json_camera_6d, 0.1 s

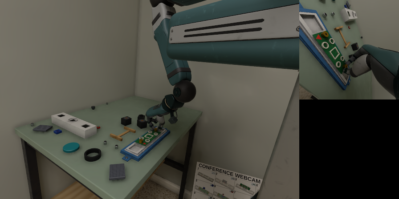R 28 125 666, 8 81 58, -88 -21 43, 2, tips 13 34 124, 16 59 124, 7 43 72. Base. Camera 1133, 8 -96 -26
{"arm": {"position": [0.028, 0.125, 0.666], "rotation": [-0.470, 0.543, -0.696, -0.879, -0.213, 0.427], "gripper": 0.002, "thumb": [0.013, 0.034, 0.124], "index": [0.016, 0.059, 0.124], "middle": [0.007, 0.043, 0.072]}, "base": [0.000, 0.000, 0.000]}

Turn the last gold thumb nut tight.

{"arm": {"position": [0.030, 0.127, 0.667], "rotation": [-0.789, 0.170, -0.591, -0.614, -0.264, 0.744], "gripper": 0.001, "thumb": [0.016, 0.047, 0.120], "index": [0.018, 0.049, 0.121], "middle": [0.007, 0.043, 0.069]}, "base": [0.000, 0.000, 0.000]}
